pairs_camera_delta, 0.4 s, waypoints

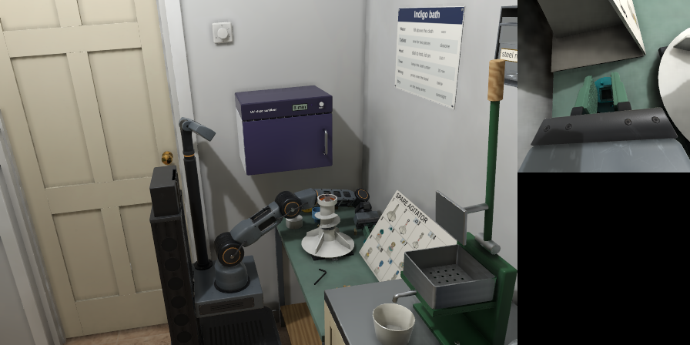R 478 266 1798, 15 80 -58, -99 11 -11, 25. Base. Camera 963, -6 -93 -36

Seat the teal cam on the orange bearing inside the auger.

position x=-10 y=-46 z=-26 rotation rx=+4.5 ry=+1.9 rz=-2.4 grip=-10
